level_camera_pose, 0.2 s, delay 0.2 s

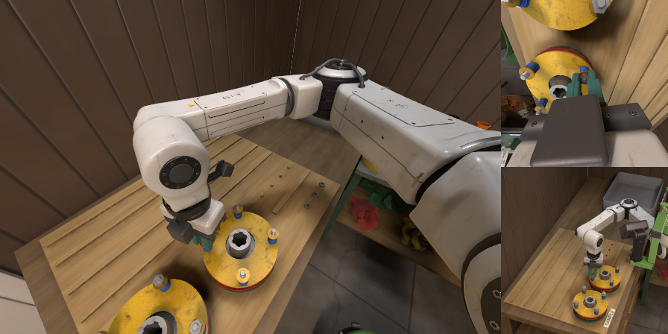R -95 372 172, 0 100 0, -92 0 39, 16. Base. Camera 1316, 0 70 72, 100 0 0
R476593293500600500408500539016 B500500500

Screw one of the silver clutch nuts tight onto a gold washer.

R476593293500600500414500550031
